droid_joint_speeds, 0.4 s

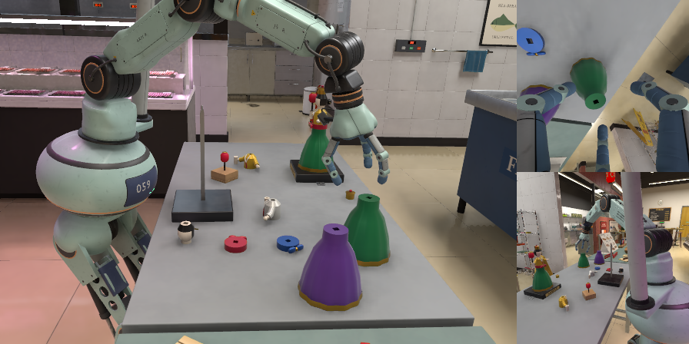R joints 11 44 60 13 55 -41, 678 -94 176, 26 11 -96, 88 39 28, 90, tips 0 -52 147, 46 26 147, -46 26 147. Torso joints 268. Base. Camera 774 -981 476, -33 88 -33, 93 36 3

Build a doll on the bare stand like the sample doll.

[-0.06, -0.02, 0.05, -0.22, -0.13, 0.84, 0.48, 0.000, 0.015, 0.000, -0.018, -0.009, 0.000, 0.020, -0.009, 0.000, 0.000, 0.000, 0.000, 0.000]
